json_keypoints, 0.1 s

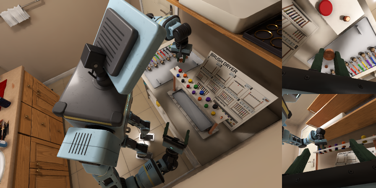R 356 -75 196, 18 71 68, 93 -35 13, 99. L 377 358 260, 3 8 -100, -94 34 0, 26. Base. Camera 339 -307 906, -24 51 -82, 97 14 -20
{"right": {"points": [335.1, -159.5, 113.6, 300.8, -53.5, 188.1, 411.6, -95.6, 203.1]}, "left": {"points": [373.1, 348.6, 380.0, 355.2, 366.1, 260.4, 398.3, 350.5, 260.5]}, "base": [0.0, 0.0, 0.000]}

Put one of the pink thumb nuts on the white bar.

{"right": {"points": [335.1, -159.5, 113.5, 300.9, -53.4, 188.0, 411.7, -95.6, 203.0]}, "left": {"points": [355.1, 311.3, 421.4, 345.7, 317.5, 301.5, 365.5, 315.5, 301.5]}, "base": [-0.2, 0.1, 0.000]}
